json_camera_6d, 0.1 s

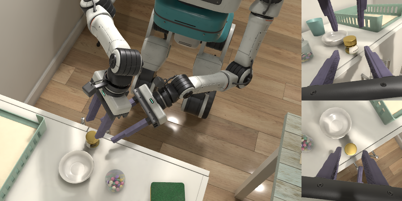R -158 72 951, -39 63 68, -50 -76 42, 51. L -124 87 1017, -86 50 -8, -49 -76 42, 62. Camera 956, 7 -52 -85
{"right": {"position": [-0.158, 0.072, 0.951], "rotation": [-0.776, 0.175, -0.607, -0.498, -0.760, 0.417], "gripper": 0.051}, "left": {"position": [-0.124, 0.087, 1.017], "rotation": [-0.152, -0.401, -0.903, -0.488, -0.765, 0.422], "gripper": 0.062}}

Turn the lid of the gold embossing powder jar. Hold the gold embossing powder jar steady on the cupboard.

{"right": {"position": [-0.157, 0.073, 0.952], "rotation": [-0.775, 0.178, -0.606, -0.501, -0.757, 0.419], "gripper": 0.051}, "left": {"position": [-0.123, 0.087, 1.017], "rotation": [-0.153, -0.401, -0.903, -0.488, -0.764, 0.422], "gripper": 0.062}}
